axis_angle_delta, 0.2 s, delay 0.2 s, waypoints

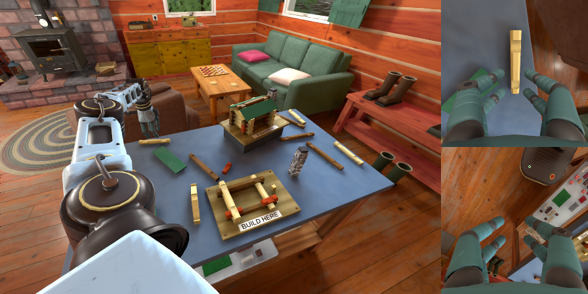R 397 -173 190, 1 -1 -100, -34 94 -1, 32, tips 19 -24 131, 19 24 131, -19 24 131, -19 -24 131. L 288 772 72, 4 4 -100, 57 82 6, 31, tips 19 23 131, 19 -24 131, -19 -24 131, -19 23 131. Base. Head 50 42. Camera 107 67 572, 48 57 -67, 77 -64 0

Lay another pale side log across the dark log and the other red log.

right position: -0.1 0.0 0.0; rotation: 0.56 0.59 -0.59 0.7; gripper: 3.2; thumb: 0.0 0.1 0.0; index: 0.0 0.0 0.0; middle: 0.0 0.0 0.0; ring: 0.0 -0.1 0.0
left position: 0.0 0.6 -1.2; rotation: 0.90 0.20 0.38 0.9; gripper: 3.1; thumb: 0.0 0.0 0.0; index: 0.0 -0.1 0.0; middle: 0.0 0.0 0.0; ring: 0.0 0.0 0.0
base: 0.0 0.0 0.0
head: -0.5 0.1
